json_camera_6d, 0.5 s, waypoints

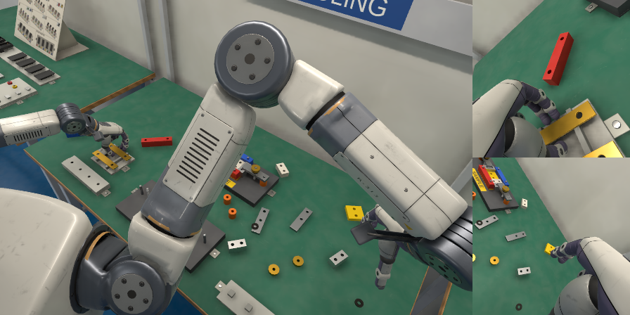R 246 164 571, -4 71 70, 13 -69 71, 96, tips 15 -12 123, 23 106 124, 6 106 125, -10 40 66, -21 39 60. L -423 -26 1144, -4 71 70, -62 53 -58, 29, tips 15 -25 124, 23 -69 125, 7 -69 125, -10 -40 66, -22 -39 59. Base. Camera 832, 4 -71 -70
{"right": {"position": [0.246, 0.164, 0.571], "rotation": [-0.991, -0.122, 0.064, 0.131, -0.693, 0.709], "gripper": 0.096, "thumb": [0.015, -0.012, 0.123], "index": [0.023, 0.106, 0.124], "middle": [0.006, 0.106, 0.125], "ring": [-0.010, 0.040, 0.066], "little": [-0.021, 0.039, 0.060]}, "left": {"position": [-0.423, -0.026, 1.144], "rotation": [0.782, 0.460, -0.422, -0.622, 0.531, -0.575], "gripper": 0.029, "thumb": [0.015, -0.025, 0.124], "index": [0.023, -0.069, 0.125], "middle": [0.007, -0.069, 0.125], "ring": [-0.010, -0.040, 0.066], "little": [-0.022, -0.039, 0.059]}, "base": [0.000, 0.000, 0.000]}

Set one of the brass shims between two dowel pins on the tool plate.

{"right": {"position": [0.246, 0.164, 0.571], "rotation": [-0.991, -0.122, 0.064, 0.131, -0.693, 0.709], "gripper": 0.096, "thumb": [0.015, -0.012, 0.123], "index": [0.023, 0.106, 0.124], "middle": [0.006, 0.106, 0.125], "ring": [-0.010, 0.040, 0.067], "little": [-0.021, 0.039, 0.060]}, "left": {"position": [-0.424, -0.024, 1.145], "rotation": [0.782, 0.459, -0.421, -0.622, 0.531, -0.575], "gripper": 0.016, "thumb": [0.015, -0.030, 0.124], "index": [0.023, -0.063, 0.125], "middle": [0.006, -0.062, 0.125], "ring": [-0.010, -0.040, 0.066], "little": [-0.021, -0.039, 0.060]}, "base": [0.000, 0.000, 0.000]}
